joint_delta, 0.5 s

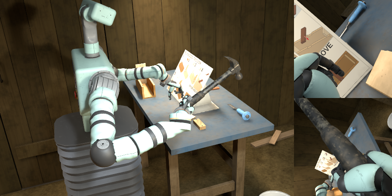R joints -24 69 22 124 -48 58 -136, 321 -277 380, -3 95 32, 72 24 -65, 0, tips 33 56 80, 18 29 62, -2 29 60. L joints 19 47 -23 109 53 -83 61, 476 284 109, 0 0 -100, -100 1 0, 42, tips 13 -2 104, 13 -76 106, 6 -36 62. Torso joints 329. Base. Camera -81 -1467 973, 19 89 -42, 97 -25 -8

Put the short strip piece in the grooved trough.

R503493501502497499486500t497507496i500498491m499502491 L545349445408348417667517t500512499i500487498m499500500 B500500500
